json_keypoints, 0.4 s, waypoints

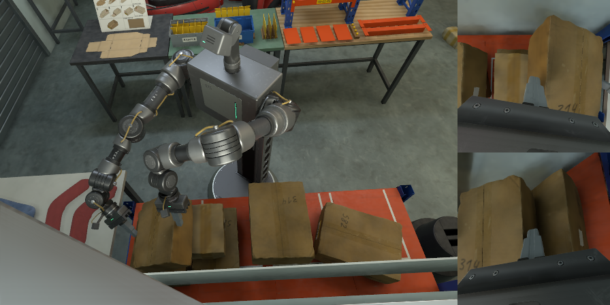R 732 -5 216, 3 81 -59, 59 -49 -64, 0. L 596 160 337, 25 34 -91, 50 -84 -18, 0. Base. Camera 702 552 1318, -39 -37 -84, -62 78 -6
{"right": {"points": [727.6, -102.3, 286.9, 725.8, -0.5, 222.5, 737.5, -10.4, 209.7]}, "left": {"points": [566.3, 119.0, 445.7, 601.2, 151.6, 335.2, 591.1, 168.5, 338.8]}, "base": [0.0, 0.0, 0.000]}

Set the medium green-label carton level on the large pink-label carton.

{"right": {"points": [715.4, -87.2, 279.3, 713.7, 14.6, 215.0, 725.4, 4.7, 202.2]}, "left": {"points": [566.8, 116.2, 425.3, 601.6, 148.8, 314.8, 591.5, 165.7, 318.4]}, "base": [-0.2, 0.0, 0.000]}
